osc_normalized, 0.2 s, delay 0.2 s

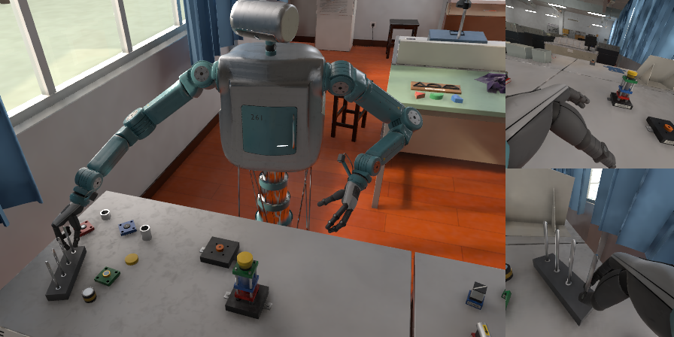R 554 -607 858, 41 24 -88, 57 -82 4, 1, tips 16 35 124, 16 58 126, 6 45 64. L 401 212 935, 20 -76 -62, -97 -26 0, 96, tips 15 12 123, 21 -106 124, 4 -106 125. Base. Camera 1407 166 1770, -82 -15 -55, -16 99 -4

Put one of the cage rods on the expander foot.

[0.000, 0.000, 0.000, 0.000, 0.000, 0.000, 0.88, -0.001, -0.007, 0.000, 0.003, 0.006, 0.000, 0.000, -0.006, 0.032, 0.000, 0.000, 0.000, 0.000, 0.000, 0.000, -1.00, 0.000, 0.000, 0.000, 0.000, 0.000, 0.000, 0.000, 0.000, 0.000, 0.000, 0.000, 0.000]
